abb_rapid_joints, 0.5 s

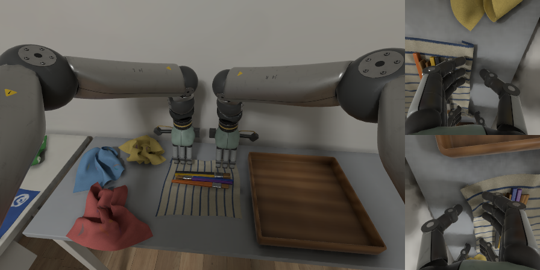R joints 108 1 -125 68 -64 28 -21, 623 -30 25, 1 -1 -100, -100 1 -1, 37, tips 0 -28 145, 23 26 147, 0 26 147, -23 26 146. L joints 107 13 -122 74 -68 22 -30, 627 114 21, 1 1 -100, 100 -1 1, 26, tips 0 23 145, 23 -21 147, 0 -21 147, -23 -21 146. Torso joints 615. Base. Camera 140 8 550, 75 7 -66, 9 -100 0
T_ROB_R: MoveAbsJ [108.3,1.0,-125.0,68.4,-63.7,28.3,-20.8], vmax, fine, tool0;
T_ROB_R: g_MoveTo 36.8;
T_ROB_R: Set_thumb [0.0,-28.1,144.6];
T_ROB_R: Set_index [23.0,26.1,146.6];
T_ROB_R: Set_middle [0.0,26.4,146.8];
T_ROB_R: Set_ring [-23.0,26.0,146.4];
T_ROB_L: MoveAbsJ [106.8,13.1,-121.5,74.0,-67.7,22.0,-29.8], vmax, fine, tool0;
T_ROB_L: g_MoveTo 25.9;
T_ROB_L: Set_thumb [0.0,22.8,145.3];
T_ROB_L: Set_index [23.0,-21.1,146.6];
T_ROB_L: Set_middle [0.0,-20.8,146.5];
T_ROB_L: Set_ring [-23.0,-20.7,146.2];
Set_torso [615.2];
Set_base [0.0,0.0,0.0];

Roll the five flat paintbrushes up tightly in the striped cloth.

T_ROB_R: MoveAbsJ [107.9,1.7,-124.6,69.3,-63.3,27.6,-20.4], vmax, fine, tool0;
T_ROB_R: g_MoveTo 37.1;
T_ROB_R: Set_thumb [0.0,-28.3,144.5];
T_ROB_R: Set_index [23.0,26.1,146.1];
T_ROB_R: Set_middle [0.0,26.6,146.7];
T_ROB_R: Set_ring [-23.0,25.7,146.3];
T_ROB_L: MoveAbsJ [106.8,14.0,-121.2,75.9,-67.3,20.6,-28.8], vmax, fine, tool0;
T_ROB_L: g_MoveTo 26.2;
T_ROB_L: Set_thumb [0.0,22.7,145.4];
T_ROB_L: Set_index [23.0,-20.9,146.7];
T_ROB_L: Set_middle [0.0,-21.0,146.5];
T_ROB_L: Set_ring [-23.0,-20.6,146.3];
Set_base [-0.2,0.1,0.0];
